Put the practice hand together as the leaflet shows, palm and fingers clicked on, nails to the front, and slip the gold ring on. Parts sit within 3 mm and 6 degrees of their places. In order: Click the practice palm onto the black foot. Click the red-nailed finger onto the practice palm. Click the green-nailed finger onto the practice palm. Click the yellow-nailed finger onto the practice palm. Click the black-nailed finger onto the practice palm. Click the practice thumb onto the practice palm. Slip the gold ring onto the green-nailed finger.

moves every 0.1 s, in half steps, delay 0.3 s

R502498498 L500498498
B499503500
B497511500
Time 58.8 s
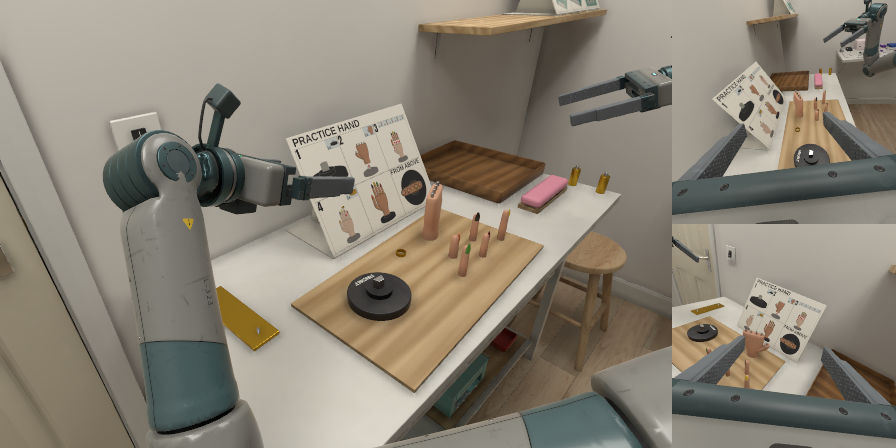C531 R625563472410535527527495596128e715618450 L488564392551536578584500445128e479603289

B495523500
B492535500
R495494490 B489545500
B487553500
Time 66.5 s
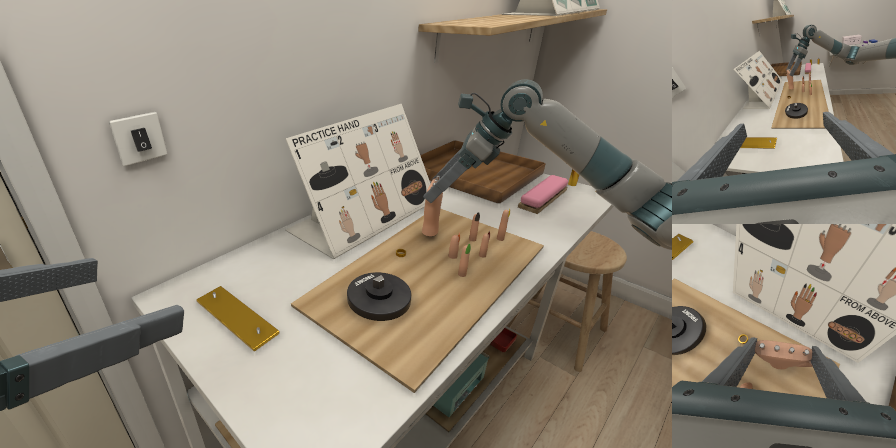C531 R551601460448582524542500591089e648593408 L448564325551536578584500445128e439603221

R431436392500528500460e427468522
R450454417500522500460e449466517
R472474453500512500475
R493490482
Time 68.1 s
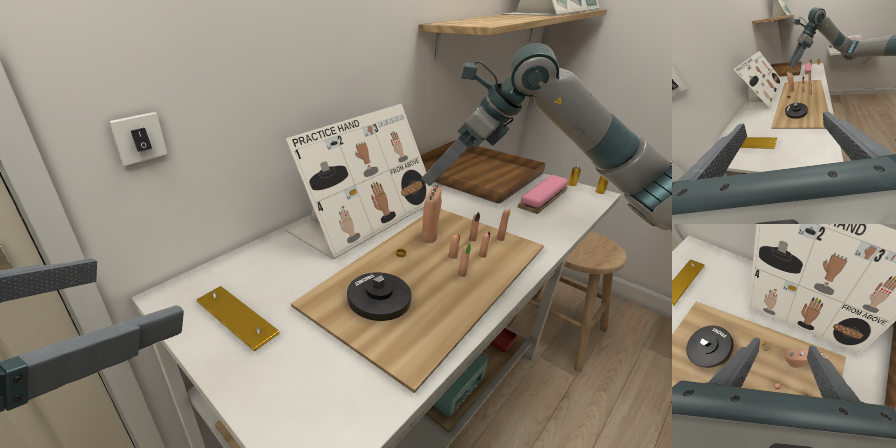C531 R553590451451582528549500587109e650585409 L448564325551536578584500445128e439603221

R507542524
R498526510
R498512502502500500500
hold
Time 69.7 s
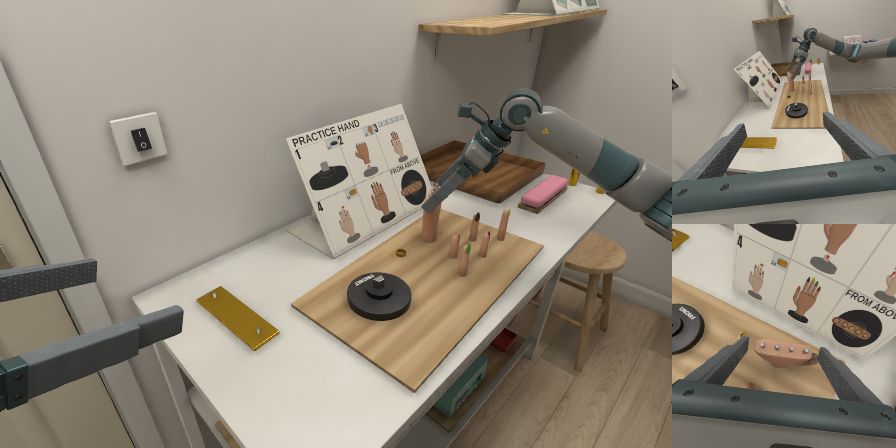C531 R553612462448582524542500591116e654593406 L448564325551536578584500445128e439603221

R500498498500500500460
R502498498500500500460
R502496498500500500460
R502496498500500500490
R500496498500500500490
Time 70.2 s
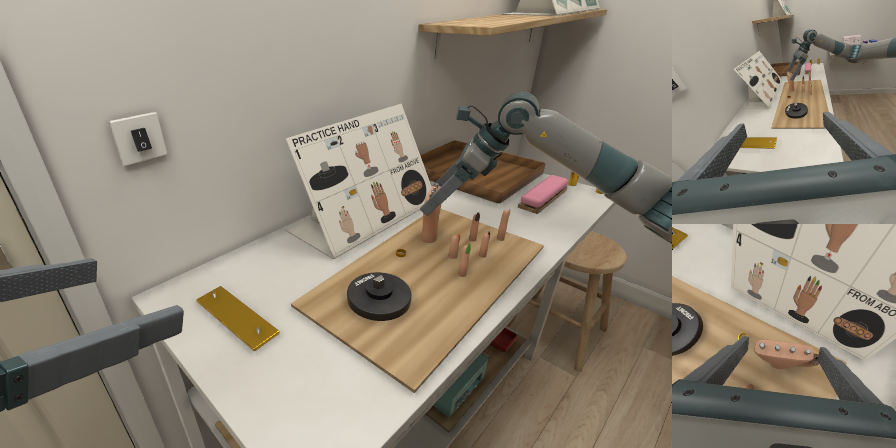C531 R553613462448582524542500591088e654593406 L448564325551536578584500445128e439603221

R500496498500500500490
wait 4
R500476498
R498454494
R487430477500506500500
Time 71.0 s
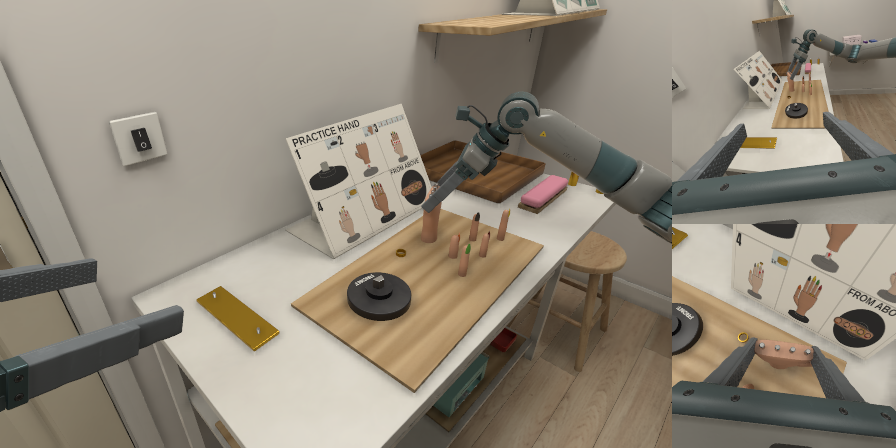C531 R553612462449582524542500591088e653593406 L448564325551536578584500445128e439603221

R472418455500512500500
R455414430502520500500e445490517
R444418411502524500500
R437426399500526502500
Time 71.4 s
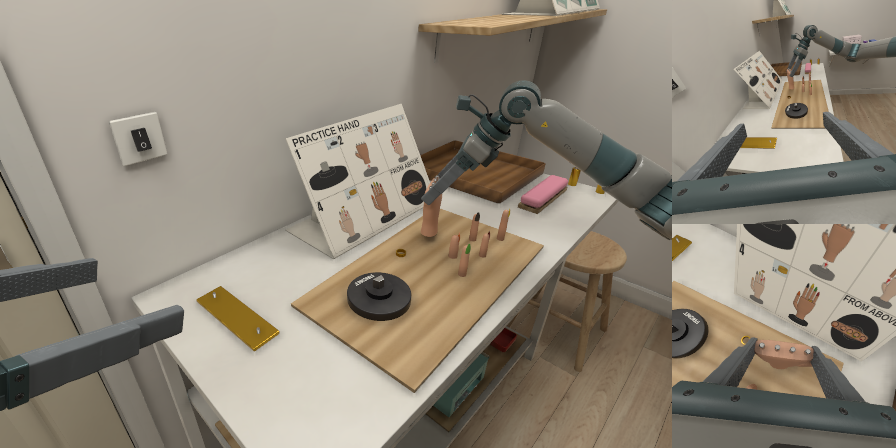C531 R550602458449582526545500589088e651590408 L448564325551536578584500445128e439603221

R433434395500528502500e415476522
R431444390498528502500e421454522
R430454388500528500500e425428524
R428466384500526500500e421420520
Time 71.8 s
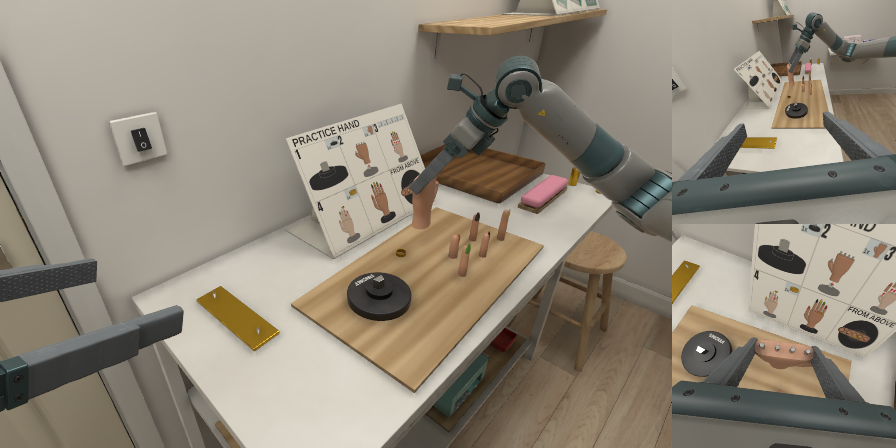C531 R540590442454582534559500581088e639588411 L448564325551536578584500445128e439603221

R428480382500526500500e419418518
R428498382498526502500e407422509
R432516386498526500500e408426505
R441534403498524500500e416438500
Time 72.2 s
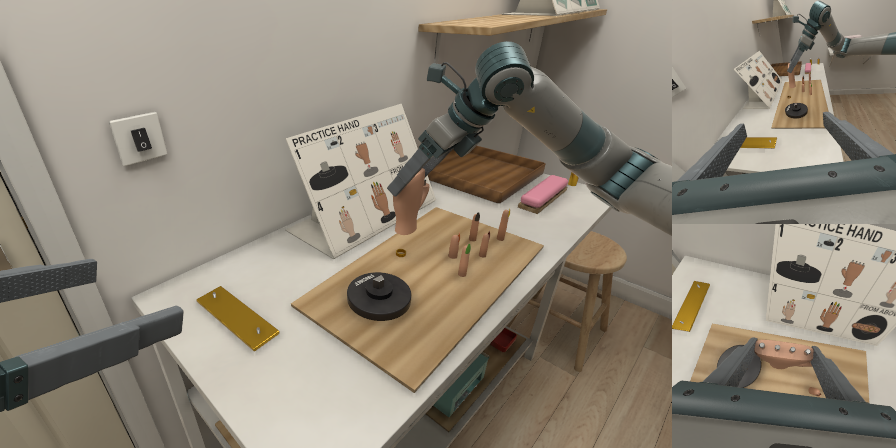C531 R529585426459582540569499572088e626576415 L448564325551536578584500445128e439603221

R454550422498518500500e434452497
R472556451498512502500e466484498
R489554475e486504497
R498536492
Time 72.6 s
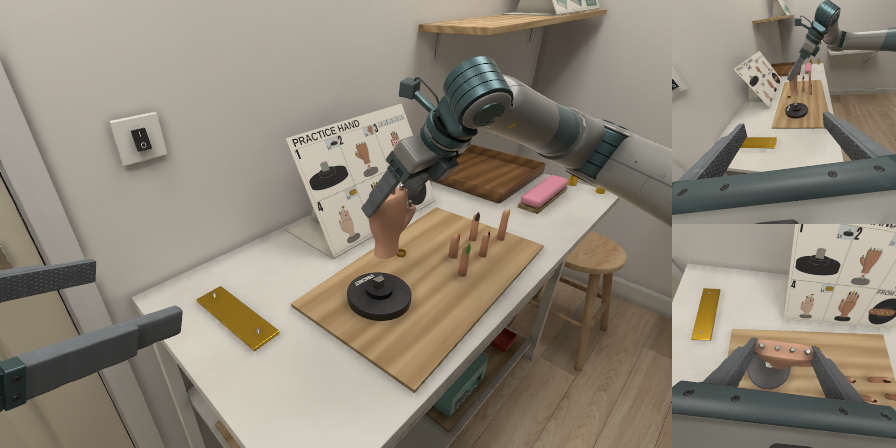C531 R517592408466582546579499561088e612565415 L448564324551536578584500445128e439603221

R502518498500500500500
hold
hold
hold
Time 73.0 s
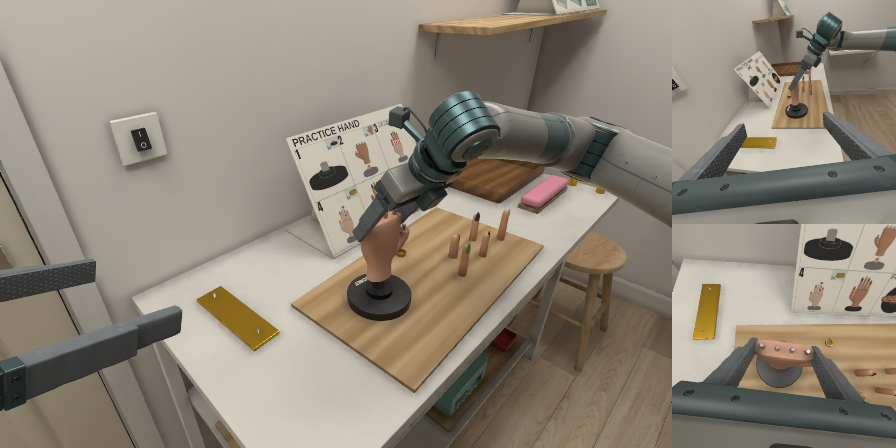C531 R516598407466582546580500559088e611565415 L448564325551536578584500445128e439603221

hold
hold
hold
R504498500
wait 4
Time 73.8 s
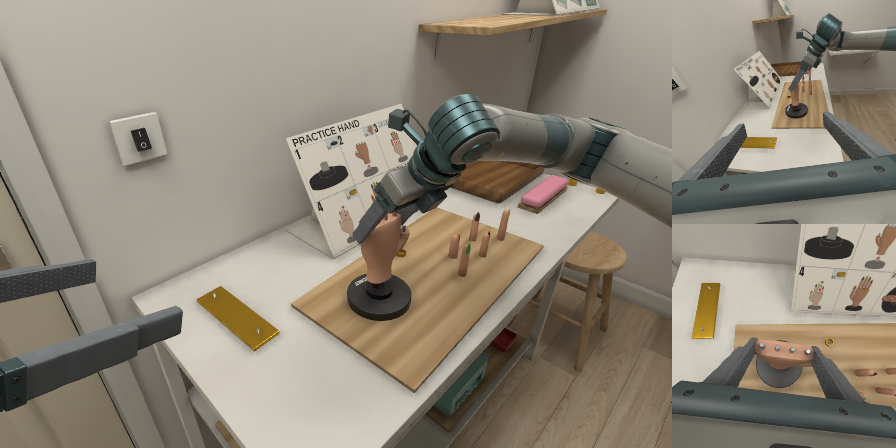C531 R516598407466582546580500559088e611565415 L448564324551536578584500445128e439603221

R502504500
R502510500
R502512502
R502510502
hold
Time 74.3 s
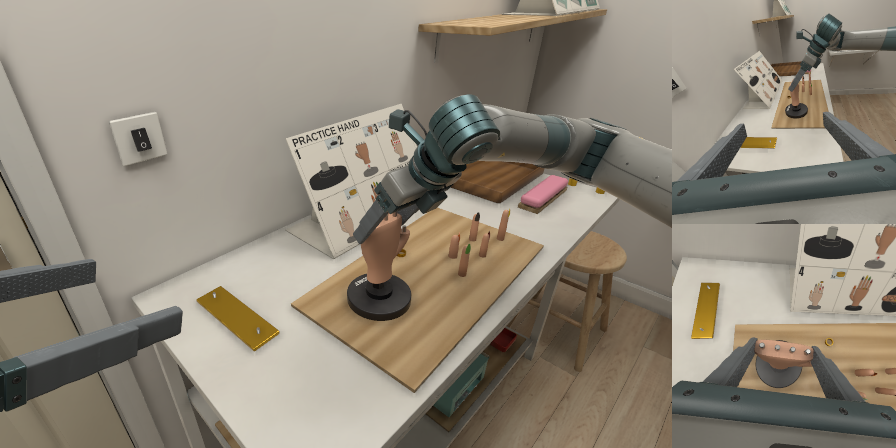C531 R516599407466582546580500559088e611566415 L448564324551536578584500445128e439603221

R500502496
R502500494
hold
R506500498
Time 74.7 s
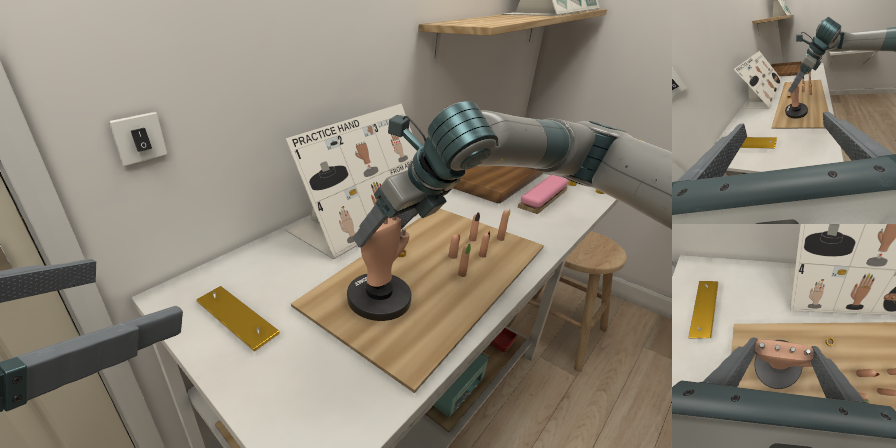C531 R516600407466582546580500559088e611567415 L448564324551536578584500445128e439603221

hold
R506500502
R502500502
hold
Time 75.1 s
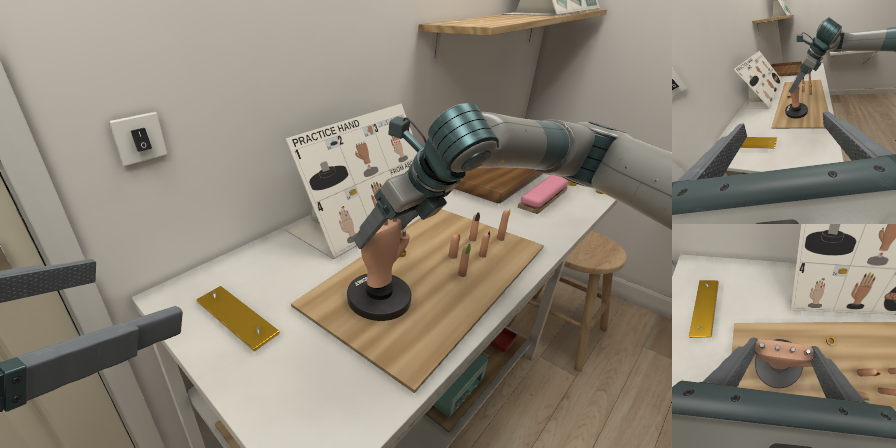C531 R517601407466582546580500559088e611567415 L448564324551536578584500445128e439603221

R500502500
hold
hold
R502496498502500500500
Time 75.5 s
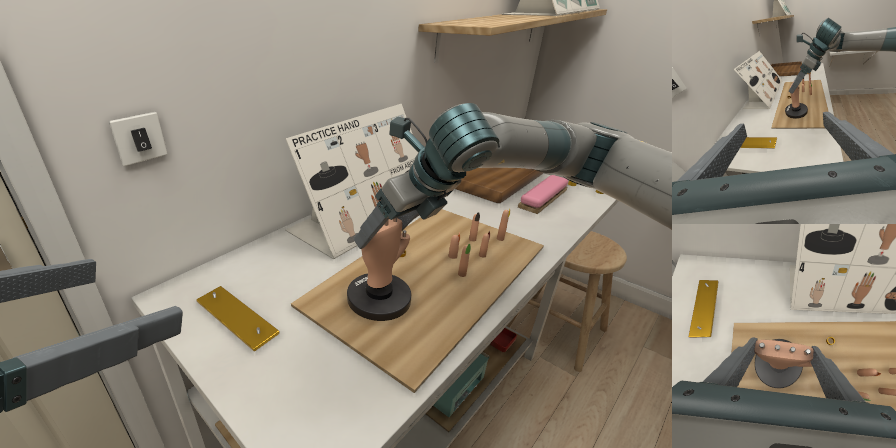C531 R517601407466582545580500559088e612568415 L448564324551536578584500445128e439603221

R502496498
hold
hold
R502512500
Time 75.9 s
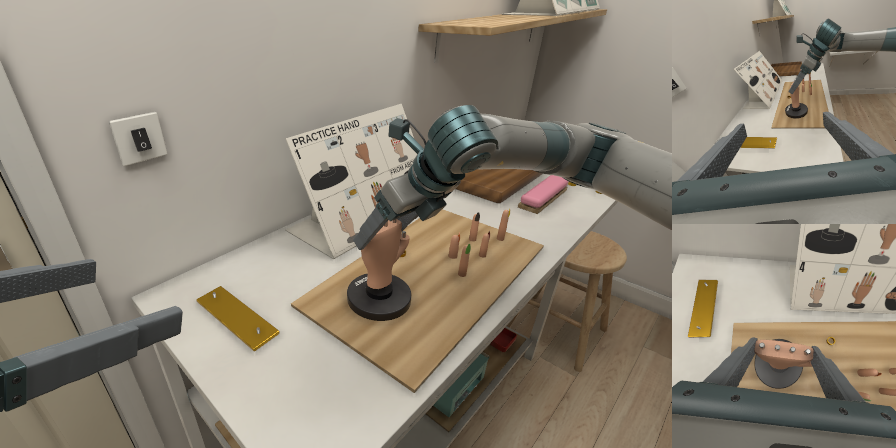C531 R517601407466582546580500559088e611568415 L448564324551536578584500445128e439603221

R502524500
R502534500
R502530500
R502526502
R502530502
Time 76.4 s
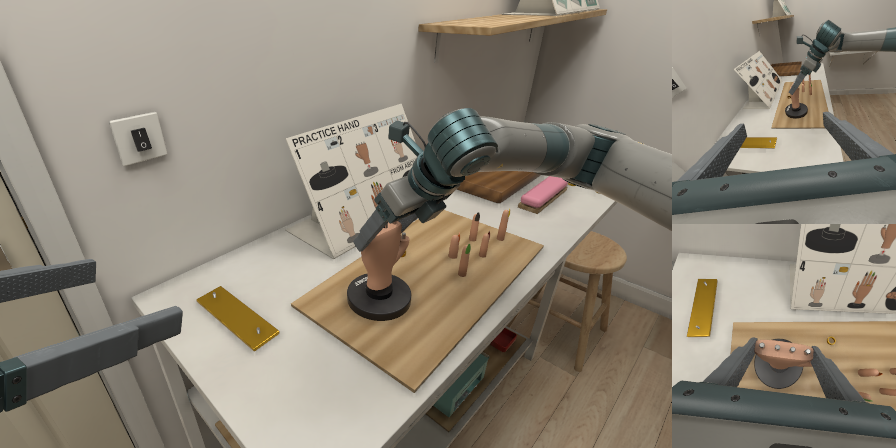C531 R517604407466582546580500559088e612570415 L448564324551536578584500445128e439603221

R500532502
R502528502
R502518502
R502506502
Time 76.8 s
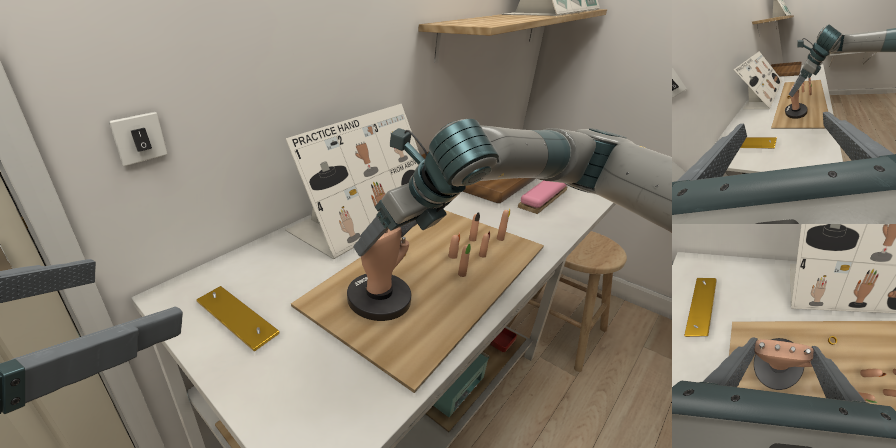C531 R517605407465581547580500559088e612570415 L448564324551536578584500445128e439603221

R502498500
R502494500
R502492500
hold
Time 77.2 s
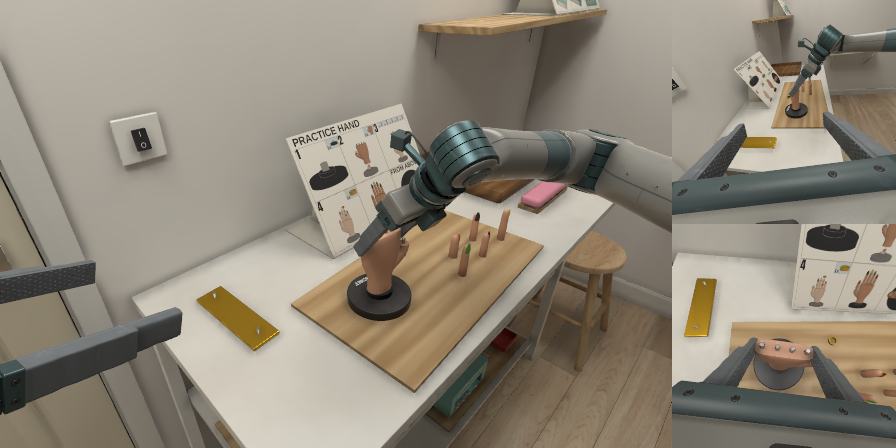C531 R517605407466581547580500559088e612570415 L448564324551536578584500445128e439603221

hold
hold
hold
R502494500500500500520
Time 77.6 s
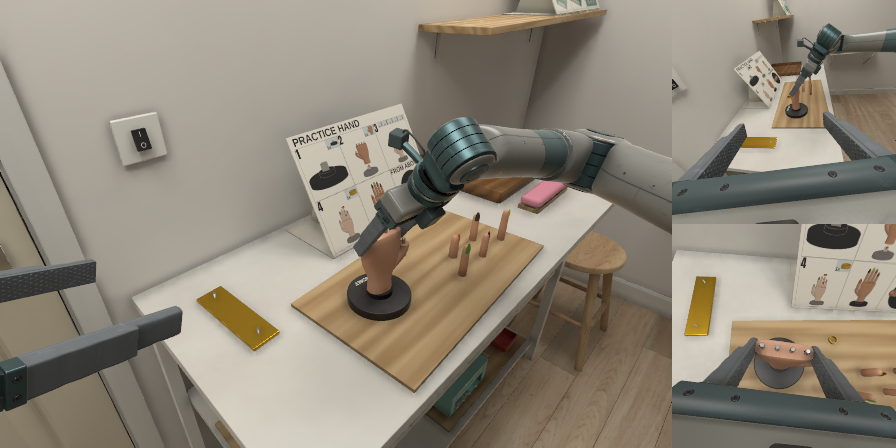C531 R517605407466582546580500559088e612570415 L448564325551536578584500445128e439603221

hold
hold
hold
R502498500
hold
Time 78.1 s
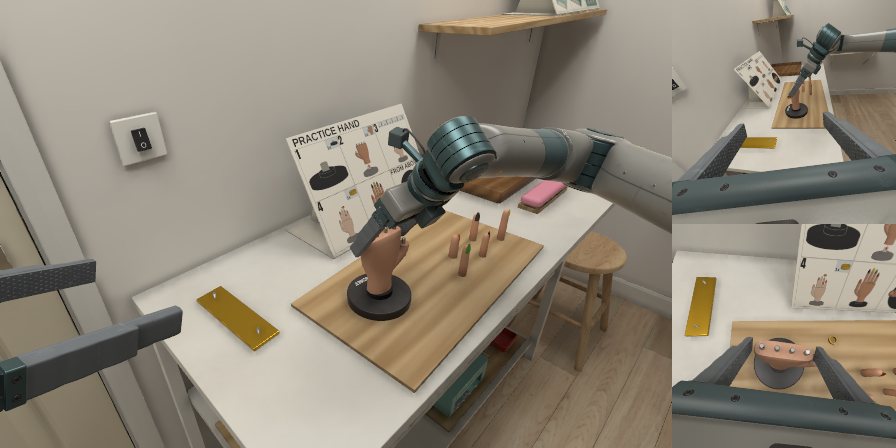C531 R517604407466582546580500559108e612570415 L448564324551536578584500445128e439603221

hold
R511480489
R517464479
R523450471e500458502
R525452475e508444504
R537460490e530452504
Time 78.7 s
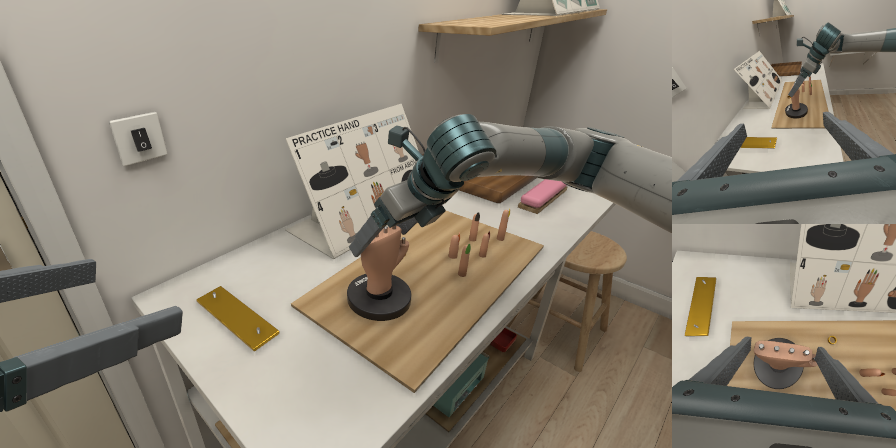C531 R517603406466582546580500559108e612568415 L448564325551536578584500445128e439603221

R554472507e552470503
R579482526e586488502
R600486543500502500460e618494500
R615490554500512500460
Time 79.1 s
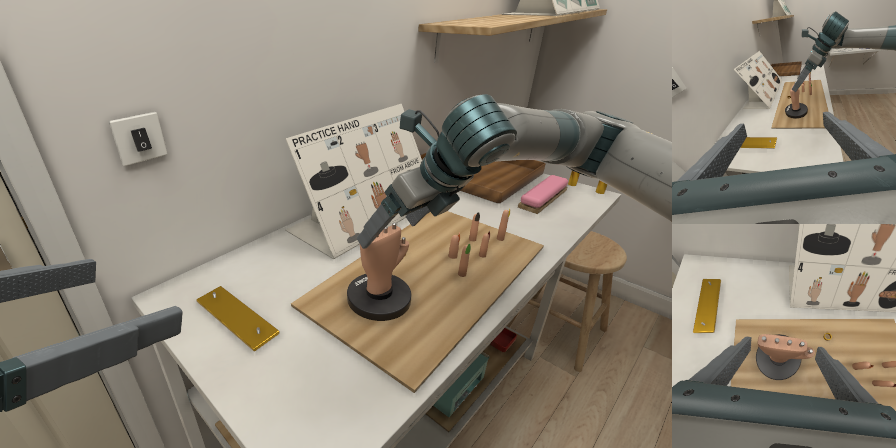C531 R521596403466582546580500559108e616561416 L448564324551536578584500445128e439603221

R623496558500522500460
R625506562498534500461
R625514564498542498500
R621528566498546498500
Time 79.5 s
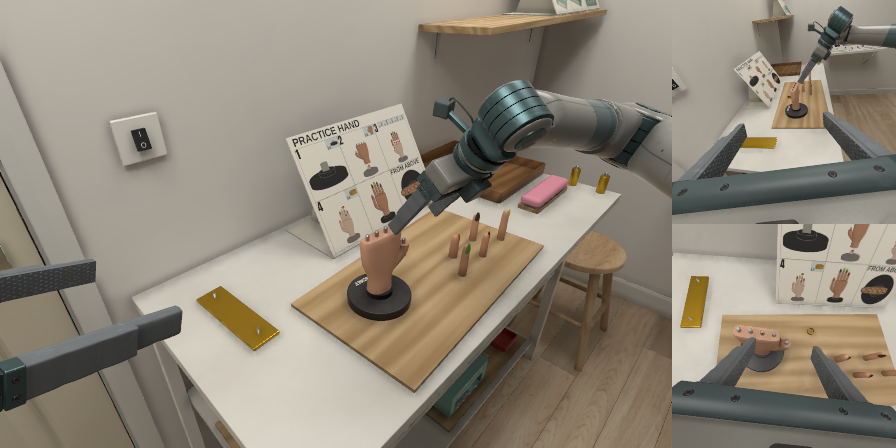C531 R540594411468582548583500555068e635560415 L448564324551536578584500445128e439603221

R617542564498546498500
R613556560498546500500
R609564556500546500500
R601570553500544500500e563516475
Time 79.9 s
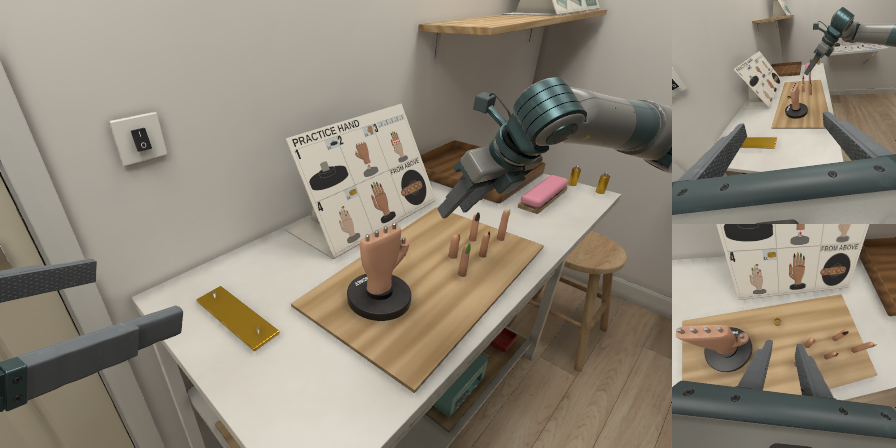C531 R558597421479583552593500537038e651562412 L448564324551536578584500445128e439603221

R590572551500540498500e553514479
R562566541500530498500
R537554530
R515534515500508500500
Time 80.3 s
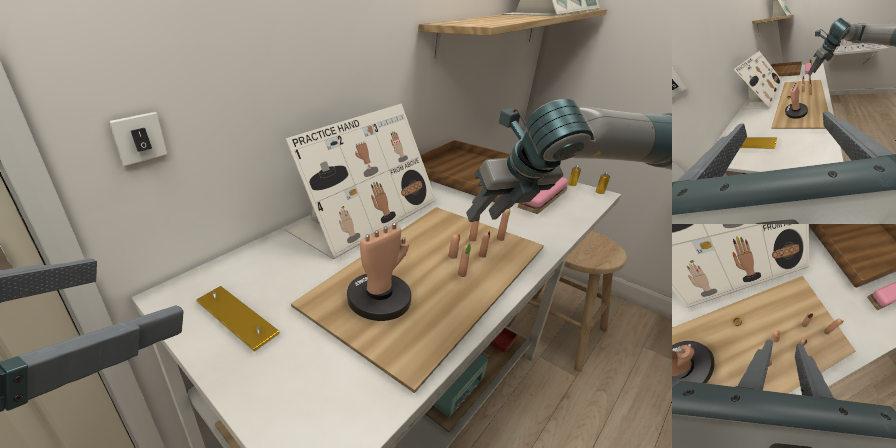C531 R575608430493583555599500512038e664565407 L448564325551536578584500445128e439603221

hold
hold
R500498500
hold
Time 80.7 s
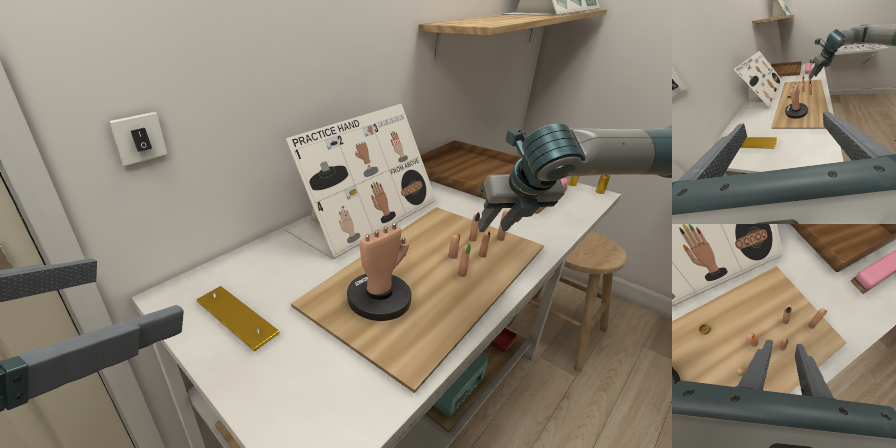C531 R582617436499583555600500501038e667567406 L448564325551536578584500445128e439603221

hold
R500520506
R501542516
R501566524
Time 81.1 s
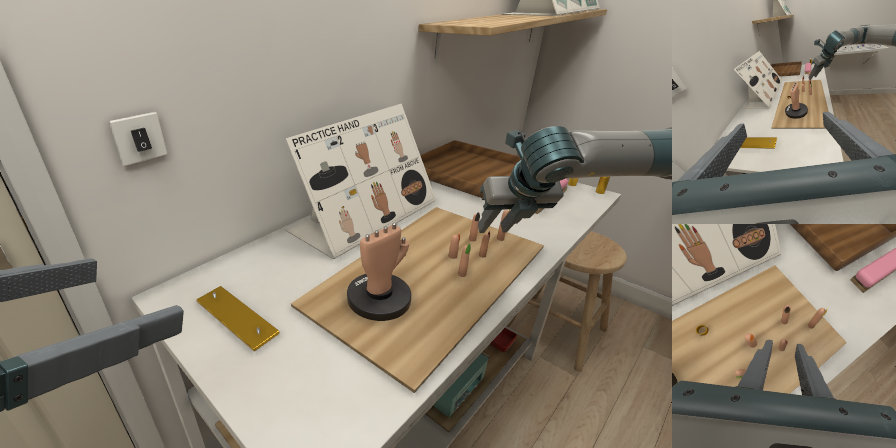C531 R582617436499583555600500501038e667567406 L448564325551536578584500445128e439603221

R503574528
R501564526
R501548518
R499528510
